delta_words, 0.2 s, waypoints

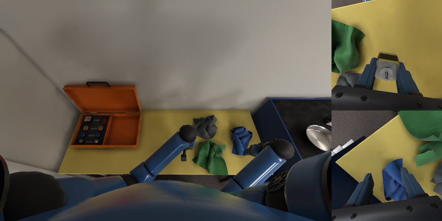R 460 750 194, 6 99 14, -92 0 39, 58. L 101 768 253, 3 100 9, -94 0 35, 41. Base. Head 0 57. Camera 887, 0 84 54, 100 0 0

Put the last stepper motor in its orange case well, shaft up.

R right 0 tipaway 0 L left 76 up 3 away 29 cw 1 close 10 B500500500
